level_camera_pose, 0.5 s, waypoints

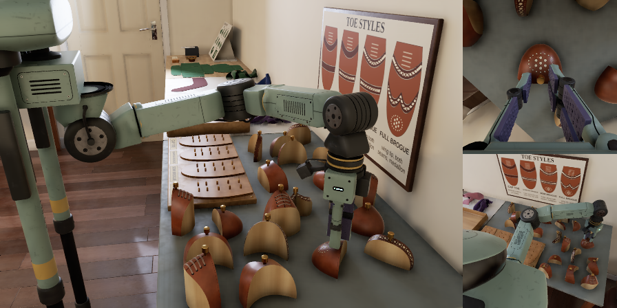R 200 443 640, 0 100 0, 43 0 90, 26. Base. Camera 1312, -1 39 92, 100 1 0
R550611410500600500543500590026 B500500500

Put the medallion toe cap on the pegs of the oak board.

R550611410500600500543500590000
